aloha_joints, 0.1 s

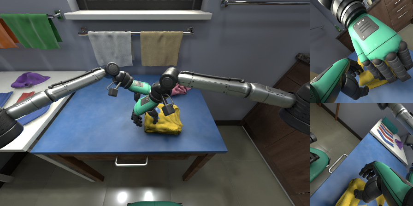R joints 94 31 -88 102 94 -61 -24, 451 32 825, 1 -13 -99, -4 99 -13, 44, tips 15 17 124, 21 76 125, 4 76 125, -12 77 121, -28 78 109. L joints 83 37 -76 83 109 -59 -52, 560 37 822, 1 -14 -99, -6 99 -14, 44, tips 15 -17 124, 21 -77 125, 4 -77 125, -12 -77 122, -28 -79 109. Torso joints 173. Base. Head 0 33. Camera 183 0 1217, 70 0 -71, 0 -100 0
[1.454, 0.650, -1.330, 1.447, 1.902, -1.022, -0.913, 0.46, 0.015, -0.017, 0.124, 0.021, -0.077, 0.125, 0.004, -0.077, 0.125, -0.012, -0.077, 0.122, -0.028, -0.079, 0.109, 1.635, 0.542, -1.543, 1.781, 1.635, -1.067, -0.425, 0.46, 0.015, 0.017, 0.124, 0.021, 0.076, 0.125, 0.004, 0.076, 0.125, -0.012, 0.077, 0.121, -0.028, 0.078, 0.109, 0.173, 0.000, 0.000, 0.000, -0.001, 0.577]

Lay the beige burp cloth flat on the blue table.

[1.465, 0.647, -1.333, 1.440, 1.898, -1.042, -0.903, 0.46, 0.015, -0.017, 0.124, 0.021, -0.076, 0.125, 0.004, -0.076, 0.125, -0.012, -0.077, 0.122, -0.028, -0.079, 0.109, 1.627, 0.543, -1.537, 1.783, 1.637, -1.055, -0.428, 0.46, 0.015, 0.017, 0.124, 0.021, 0.077, 0.126, 0.004, 0.077, 0.125, -0.012, 0.077, 0.121, -0.028, 0.078, 0.109, 0.173, 0.000, 0.000, 0.000, -0.002, 0.577]
